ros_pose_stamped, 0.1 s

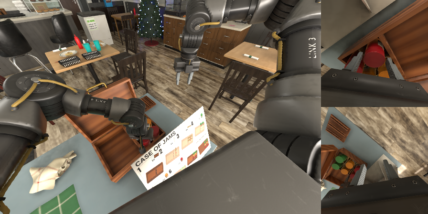R 500 -351 332, 0 1 -100, -35 -94 0, 50. L 403 -68 98, 18 -9 -98, 47 88 0, 67. Base. Head -26 49. Camera 121 -34 672, 59 -29 -75, -43 -90 0
right_pose: {position: {x: 0.4998, y: -0.3509, z: 0.3317}, orientation: {x: -0.984, y: 0.176, z: 0.003, w: 0.003}}
right_gripper: {position: 0.0504}
left_pose: {position: {x: 0.4026, y: -0.0681, z: 0.0983}, orientation: {x: 0.240, y: 0.966, z: -0.022, w: 0.098}}
left_gripper: {position: 0.0667}
base: {forward: 0.0000, left: 0.0000, turn_left: 0.000}
head: {pan: -0.449, tilt: 0.849}

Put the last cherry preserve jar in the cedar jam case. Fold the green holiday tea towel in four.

right_pose: {position: {x: 0.4996, y: -0.3507, z: 0.3319}, orientation: {x: -0.984, y: 0.176, z: 0.002, w: 0.003}}
left_pose: {position: {x: 0.4023, y: -0.0682, z: 0.1250}, orientation: {x: 0.238, y: 0.966, z: -0.022, w: 0.098}}
left_gripper: {position: 0.0718}
